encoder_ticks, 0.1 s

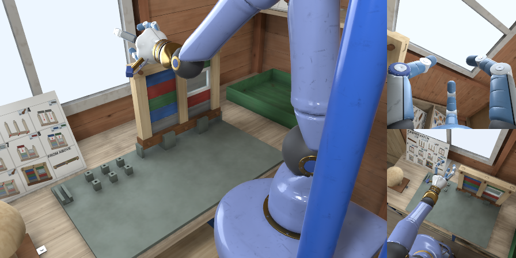R joints -36 3 -22 134 18 -50 -11, 601 77 1269, 100 1 2, -2 -1 100, 60, tips 0 -38 146, 33 19 146, -33 19 147. Torso joints 580. Base. Camera -208 498 1519, 67 -52 -53, -63 -78 -3
1642,2081,1801,3576,2252,1484,1925,60,0,-38,146,33,19,146,-33,19,147,580,0,0,2048

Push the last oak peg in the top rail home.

done
